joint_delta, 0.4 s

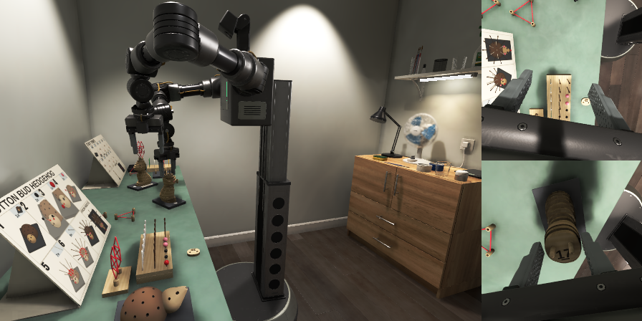R joints 84 1 -114 103 -67 -11 61, 406 -27 153, 1 0 -100, -77 -64 -1, 52. L joints 105 52 -108 122 -68 11 -115, 439 275 322, -3 -23 -97, -99 10 0, 78. Torso joints 875. Base. Camera 297 1176 480, -20 -96 -22, -98 20 2

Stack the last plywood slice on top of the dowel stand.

R507506504511496503505507 L493508498504503490502500 B500500500
